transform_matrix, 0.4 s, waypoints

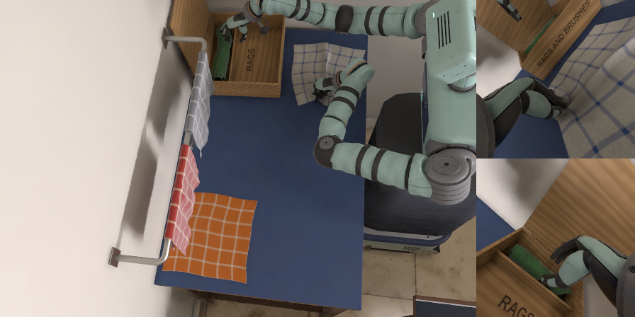R 689 -265 165, 10 9 -99, 99 0 10, 33, tips 13 17 104, 18 62 106, 4 62 105. L 383 -157 24, 0 0 -100, -100 9 0, 0, tips 12 -34 105, 21 -40 105, 4 -43 106. Base. Camera 455 640 1364, 13 -37 -92, -99 -12 -9
right matrix: -0.012 0.995 0.102 0.689 0.996 0.003 0.085 -0.265 0.084 0.103 -0.991 0.165; gripper: 0.033; thumb: 0.013 0.017 0.104; index: 0.018 0.062 0.106; middle: 0.004 0.062 0.105
left matrix: -0.090 -0.996 -0.001 0.383 -0.996 0.090 -0.004 -0.157 0.004 0.000 -1.000 0.024; gripper: 0.000; thumb: 0.012 -0.034 0.105; index: 0.021 -0.040 0.105; middle: 0.004 -0.043 0.106
base: 0.000 0.000 0.000

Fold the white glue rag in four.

right matrix: -0.027 0.996 0.080 0.647 0.997 0.021 0.081 -0.239 0.079 0.082 -0.994 0.164; gripper: 0.022; thumb: 0.013 0.022 0.103; index: 0.018 0.058 0.105; middle: 0.004 0.060 0.105
left matrix: -0.076 -0.997 0.000 0.384 -0.997 0.076 0.003 -0.113 -0.003 0.001 -1.000 0.027; thumb: 0.015 -0.051 0.099; index: 0.017 -0.031 0.101; middle: 0.004 -0.036 0.103
